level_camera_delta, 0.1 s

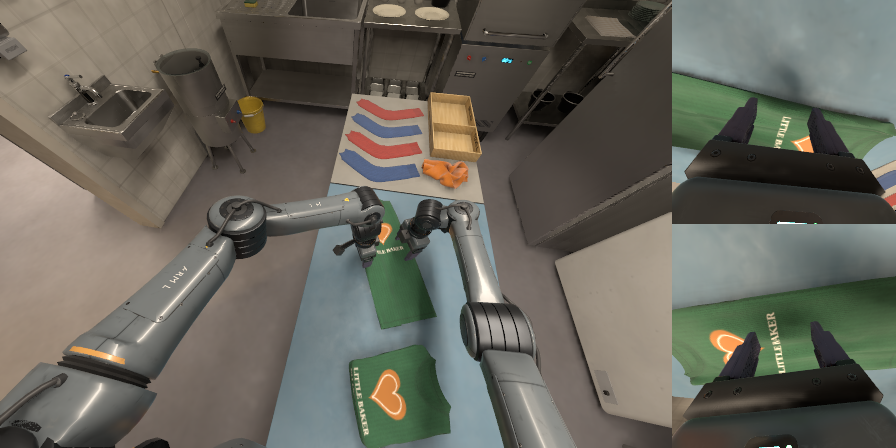R 244 734 326, -7 100 -3, 26 -1 -96, 72. L 94 734 300, 7 100 1, -26 0 97, 72. Base. Head 17 60. Camera 797, 0 87 50, 100 0 0

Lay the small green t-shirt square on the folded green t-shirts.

R520503500501506499500 L528503497500505500500 B500500500
